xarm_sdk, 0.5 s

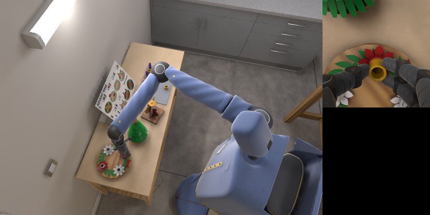R 706 145 75, 0 0 -100, -92 38 0, 18, tips 0 -22 176, 15 18 177, -15 20 177. Base. Camera 244 424 1576, 25 -42 -87, -85 -52 1
arm.set_servo_cartesian([706.3, 145.4, 74.9, -179.9, 0.2, -112.4])
arm.set_gripper_position(100)
arm.move_thumb(0.0, -21.5, 176.2)
arm.move_index(15.2, 18.3, 177.1)
arm.move_middle(-15.2, 19.5, 177.5)
base.move(0.0, 0.0, 0.0)

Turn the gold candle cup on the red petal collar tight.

arm.set_servo_cartesian([703.4, 145.7, 73.4, -180.1, 0.1, -170.7])
arm.set_gripper_position(18)
arm.move_thumb(0.0, -11.4, 172.7)
arm.move_index(15.2, 13.2, 175.1)
arm.move_middle(-15.2, 12.3, 175.2)
